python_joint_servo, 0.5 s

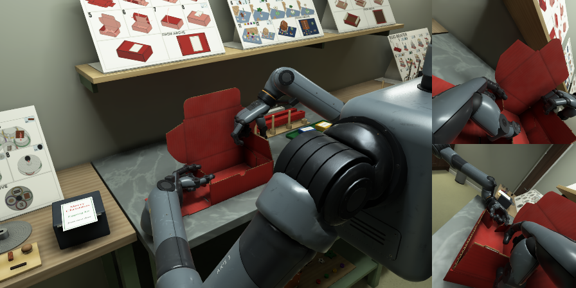R joints 38 27 -21 102 68 -86 -28, 578 -52 110, 3 9 -100, 25 96 9, 30, tips 15 12 110, 27 74 109, 6 44 75, -13 42 69. L joints 5 37 -12 102 109 -36 19, 573 120 60, 1 -100 -8, -100 -1 3, 35, tips 25 -12 124, 27 -84 125, 6 -44 73, -13 -40 65. Torso joints 636. Base. Camera -173 525 555, 77 -47 -42, -54 -84 -5
right.servo_j([0.670, 0.473, -0.365, 1.777, 1.182, -1.497, -0.490])
right.gripper.move(0.030)
right.move_thumb(0.015, 0.012, 0.110)
right.move_index(0.027, 0.074, 0.109)
right.move_middle(0.006, 0.044, 0.075)
right.move_ring(-0.013, 0.042, 0.069)
left.servo_j([0.095, 0.647, -0.215, 1.783, 1.901, -0.624, 0.327])
left.gripper.move(0.035)
left.move_thumb(0.025, -0.012, 0.124)
left.move_index(0.027, -0.084, 0.125)
left.move_middle(0.006, -0.044, 0.073)
left.move_ring(-0.013, -0.040, 0.065)
torso.move(0.636)
base.move(0.000, 0.000, 0.000)

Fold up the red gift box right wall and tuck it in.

right.servo_j([0.683, 0.417, -0.498, 1.687, 1.080, -1.437, -0.473])
right.gripper.move(0.018)
right.move_thumb(0.020, 0.024, 0.104)
right.move_index(0.026, 0.075, 0.109)
right.move_ring(-0.013, 0.039, 0.066)
left.servo_j([0.091, 0.635, -0.217, 1.764, 1.903, -0.634, 0.304])
left.gripper.move(0.036)
left.move_thumb(0.017, -0.011, 0.124)
left.move_index(0.026, -0.082, 0.125)
torso.move(0.634)
base.move(0.000, 0.000, 0.003)
